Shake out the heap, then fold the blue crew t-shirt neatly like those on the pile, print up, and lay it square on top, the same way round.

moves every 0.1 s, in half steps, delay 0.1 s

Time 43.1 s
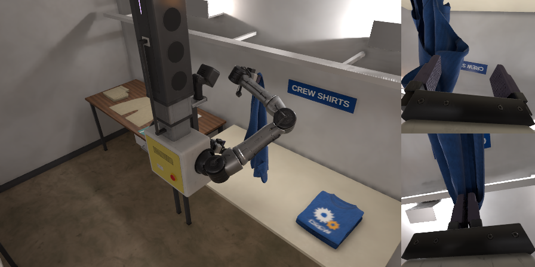C534 R569662623566543562432500573005e586678539 L528782632581544540457496590084e426778664

L545496465509468484500e583554433
L541494467509468484500e580544432
L538494468509468484497e577536433
L536494469509468484500
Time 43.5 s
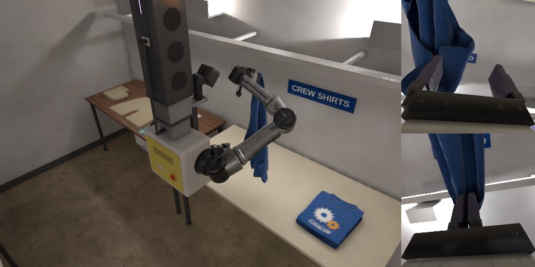C534 R569662623566543562432500573005e586678539 L537781625573532561437497577081e443789651

L531494473508472487500
L522494478507478489500
L516496484506484492500e527516457
L508498493502490495500
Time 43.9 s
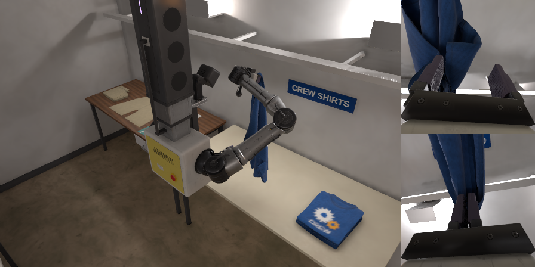C534 R569662623566543562432500573005e586678539 L543780620563522574424499565081e456794639

hold
hold
L500500500
hold
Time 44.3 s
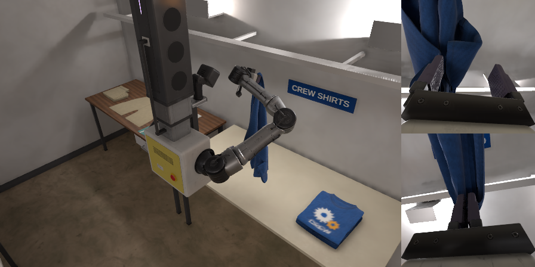C534 R569662623566543562432500573005e586678539 L544780619560520577421500562081e458795635

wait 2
L501500504508500504500
L504502505516500505497e496502499
L505504509525500506500
L504504507530500507500
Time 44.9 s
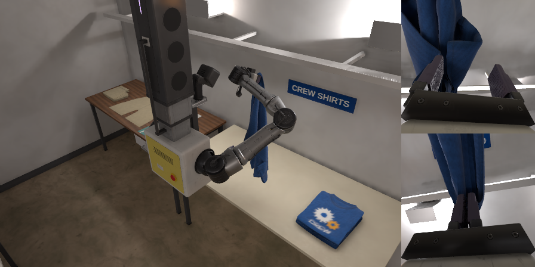C534 R569662623566543562432500573005e586678539 L544780620560517578421495562081e458795635

L508504510533500510500
L508504510533500510500
L508504510535498509500
L508504510535498509500
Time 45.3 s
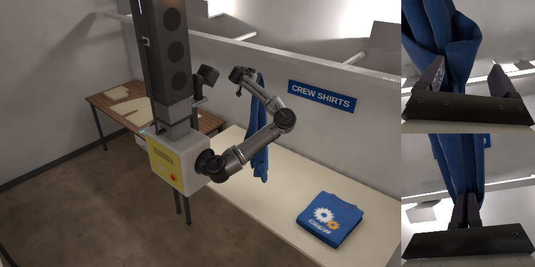C534 R569662623566543562432500573005e586678539 L545781621560503580422476558078e458794638

L510504509535500509500
L507504508535500509497e507482521
L507504508535500509500
L509504508535500509500
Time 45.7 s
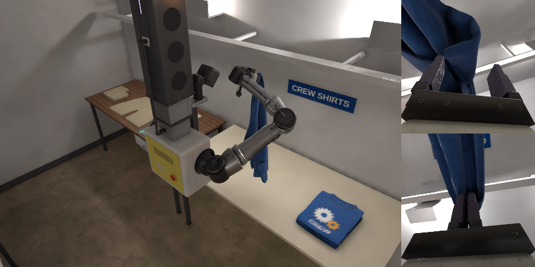C534 R569662623566543562432500573005e586678539 L547782623559486579424457549078e459791642

L507506508535498509500
L507506508536498511500
L509504508536500511500
L509504508535500509500e508480518
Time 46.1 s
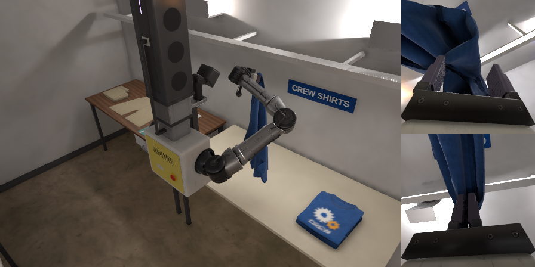C534 R569662623566543562432500573005e586678539 L548783625560470574428441535075e460788645

L509506508535500509500e508480518
L509504508535500509497e506484517
L508506506533500510500e505486515
L508506506535498509500
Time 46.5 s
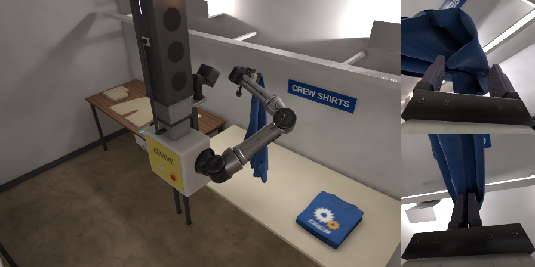C534 R569662623566543562432500573005e586678539 L550784626563456564432429518075e461784648

L509506508535498509500
L509506508535500509500
L508506506536500511500
L508506506535500509500
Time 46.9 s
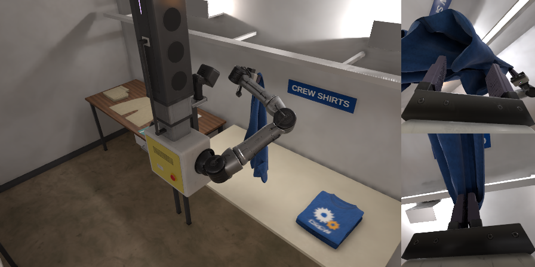C534 R569662623566543562432500573005e586678539 L552785628566446552437422499072e462781651

L508506506533500510500
L508506504529500509500e506482513
L507506502523500507500
L505502502518500504500
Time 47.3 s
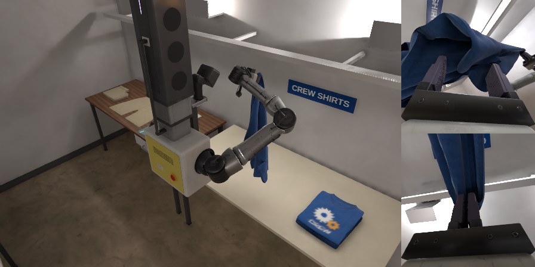C534 R569662623566543562432500573005e586678539 L554787629570440539443421480072e463778654

L503502501
hold
L500500500500500500500
hold
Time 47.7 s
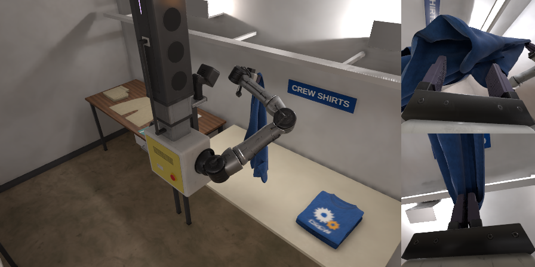C534 R569662623566543562432500573005e586678539 L554787629571438534444421473072e463776655

hold
L508496504500500500497
L516490505500500500494
L526484508
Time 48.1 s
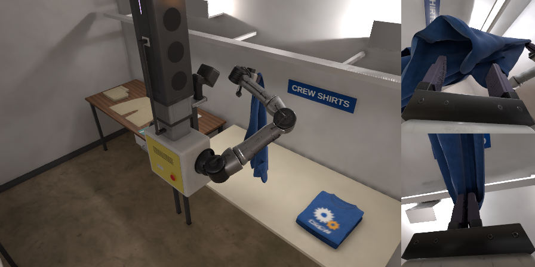C534 R569662623566543562432500573005e586678538 L555787629571438534444421473072e464776655

L531480510500500500491
L532480512
L531480510500500500497
L525484511
